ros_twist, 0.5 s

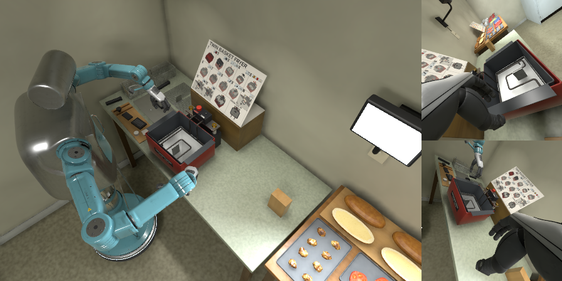R 401 -420 1133, 0 1 -100, 64 77 0, 58, tips 15 10 124, 21 84 125, 4 83 125. L 460 151 1030, 1 0 -100, -62 78 0, 42, tips 15 -18 124, 21 -76 126, 4 -76 125. Base. Camera 235 -969 2139, 27 56 -78, 90 -44 -1

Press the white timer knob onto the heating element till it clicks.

right_twist: {linear: {x: 0.000, y: 0.000, z: 0.000}, angular: {x: 0.00, y: 0.00, z: 0.00}}
right_gripper: {position: 0.059}
right_thumb: {thumb_x: 0.000, thumb_y: 0.000, thumb_z: 0.000}
right_index: {index_x: 0.000, index_y: 0.000, index_z: 0.000}
right_middle: {middle_x: 0.000, middle_y: 0.000, middle_z: 0.000}
left_twist: {linear: {x: -0.180, y: 0.086, z: -0.122}, angular: {x: -0.01, y: -0.01, z: -0.47}}
left_gripper: {position: 0.042}
left_thumb: {thumb_x: 0.000, thumb_y: 0.000, thumb_z: 0.000}
left_index: {index_x: 0.000, index_y: 0.000, index_z: 0.000}
left_middle: {middle_x: 0.000, middle_y: 0.000, middle_z: 0.000}
cmd_vel: {linear: {x: 0.000, y: 0.000}, angular: {z: 0.000}}
